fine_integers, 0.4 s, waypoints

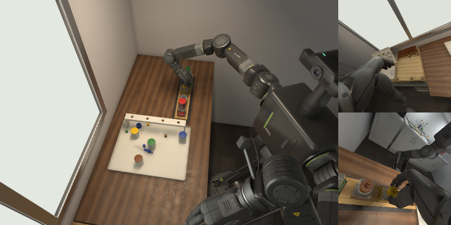R 230 -616 126, 0 0 -100, -73 68 0, 28, tips 15 23 125, 24 65 126, 6 68 125, -10 40 66, -22 39 59. L 479 234 560, 0 0 -100, -100 0 0, 96, tips 15 12 123, 21 -106 124, 4 -106 125, -13 -107 122, -28 -104 102. Base. Camera 618 339 1154, -17 -59 -79, -96 28 0
23008,-61576,12638,12509,-28817,-46,2792,1493,2350,12470,2404,6505,12595,572,6778,12536,-962,4025,6609,-2153,3884,5929,47882,23416,56012,-22210,22211,88,9600,1504,1202,12308,2109,-10566,12424,398,-10619,12530,-1254,-10691,12154,-2814,-10437,10222,0,0,0

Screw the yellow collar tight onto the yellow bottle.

23042,-61605,12557,6567,-30786,12,1076,1584,3446,12230,2304,6305,12495,572,6278,12436,-962,4025,6309,-2032,3911,5577,47932,23419,55997,-22215,22215,89,9600,1504,1202,12308,2109,-10566,12423,398,-10619,12530,-1254,-10691,12154,-2814,-10437,10222,-16,2,0
